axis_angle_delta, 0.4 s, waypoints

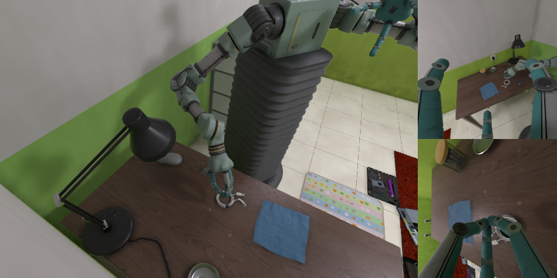R 408 -517 92, 67 -7 -74, -74 8 -67, 0, tips 0 -4 146, 9 3 149, -9 4 148. L 366 -38 592, 32 -90 -29, -88 -40 26, 142, tips 0 82 147, 71 -41 147, -71 -41 147. Camera 707 -782 773, -60 35 -72, 47 88 5

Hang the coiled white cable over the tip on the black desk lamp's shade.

right position: -2.1 -1.5 -5.3; rotation: 0.10 0.09 0.99 1.0; gripper: 2.9; thumb: 0.0 -1.7 0.1; index: 1.0 0.8 -0.1; middle: -1.0 0.7 -0.1
left position: 0.0 0.0 0.0; rotation: -0.71 -0.70 -0.03 0.1
